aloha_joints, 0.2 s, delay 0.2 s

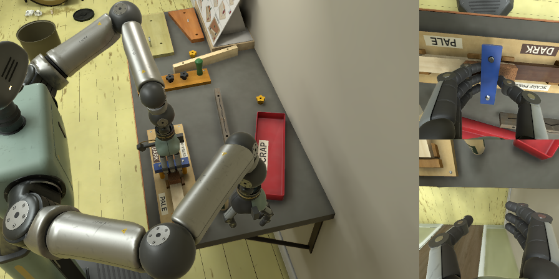R joints 115 42 -112 94 -83 18 140, 562 -270 161, 0 2 -100, 100 -1 0, 60, tips 0 -39 145, 23 38 147, 0 38 147, -23 38 147. L joints 110 20 -110 120 -68 10 92, 418 51 84, 0 -3 -100, 10 99 -3, 24, tips 0 21 144, 23 -20 146, 0 -20 146, -23 -20 146. Torso joints 727. Base. Camera 340 -758 1132, 17 63 -76, 95 -31 -5
[1.922, 0.355, -1.928, 2.091, -1.182, 0.168, 1.610, 0.19, 0.000, 0.021, 0.144, 0.023, -0.020, 0.146, 0.000, -0.020, 0.146, -0.023, -0.020, 0.146, 2.002, 0.730, -1.948, 1.637, -1.454, 0.322, 2.446, 0.47, 0.000, -0.039, 0.145, 0.023, 0.038, 0.147, 0.000, 0.038, 0.147, -0.023, 0.038, 0.147, 0.727, 0.000, 0.000, 0.000]

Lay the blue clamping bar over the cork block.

[1.910, 0.353, -1.935, 2.085, -1.177, 0.154, 1.605, 0.13, 0.000, 0.020, 0.143, 0.023, -0.020, 0.146, 0.000, -0.019, 0.146, -0.023, -0.020, 0.146, 2.002, 0.730, -1.949, 1.636, -1.454, 0.322, 2.445, 0.48, 0.000, -0.040, 0.145, 0.023, 0.038, 0.147, 0.000, 0.038, 0.147, -0.023, 0.038, 0.147, 0.727, 0.000, 0.000, 0.000]
